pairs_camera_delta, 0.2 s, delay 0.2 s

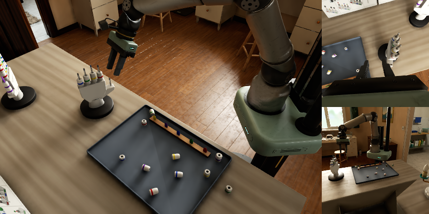R -171 -137 866, -38 83 41, -63 -56 54, 38. Base. Camera 743, 1 -70 -71

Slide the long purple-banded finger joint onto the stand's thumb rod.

position x=+82 y=+61 z=-14 rotation rx=+1.5 ry=-8.8 rz=-11.1 | base forward=+0 left=+0 turn_left=+0.0
